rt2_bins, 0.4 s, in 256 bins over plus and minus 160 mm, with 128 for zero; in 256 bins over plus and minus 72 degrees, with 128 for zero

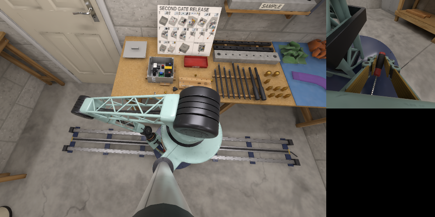R 0 142 335, -77 0 -64, 0 100 0, 30. Base. Head -45 69. Camera 20 170 1557, 26 -26 -93, -71 -71 0

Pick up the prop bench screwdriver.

0 145 138 140 129 127 130 225 128 128 128 128 128
